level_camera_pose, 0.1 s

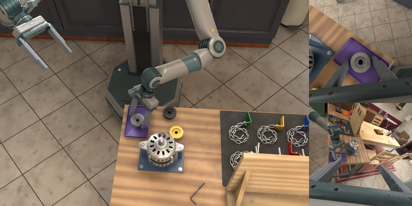R -399 953 815, 61 56 -55, -44 -34 -83, 128. L -113 1340 766, -28 93 -24, -63 0 77, 80. Camera 2215, -2 84 54, 100 3 0
R400738454561556445456466417128 L472835442472593476437500577080

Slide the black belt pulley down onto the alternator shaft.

L472829442472593476436500577080
